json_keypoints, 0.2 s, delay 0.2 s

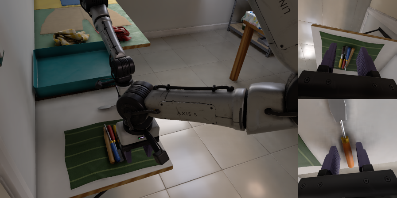R 18 -96 23, 0 0 -100, -26 -96 0, 36. L 168 261 174, 0 0 -100, 98 -20 0, 44. Base. Camera 371 590 677, -44 -63 -64, -84 55 4
{"right": {"points": [17.5, -96.4, 142.7, 24.9, -69.3, 22.8, 10.2, -122.9, 22.7]}, "left": {"points": [167.8, 261.2, 293.8, 199.0, 254.9, 173.7, 136.3, 267.8, 173.8]}, "base": [0.0, 0.0, 0.000]}

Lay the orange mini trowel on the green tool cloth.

{"right": {"points": [18.1, -96.6, 135.9, 20.7, -86.6, 16.0, 15.5, -105.9, 15.9]}, "left": {"points": [167.9, 261.4, 293.8, 199.0, 255.0, 173.7, 136.4, 267.9, 173.8]}}
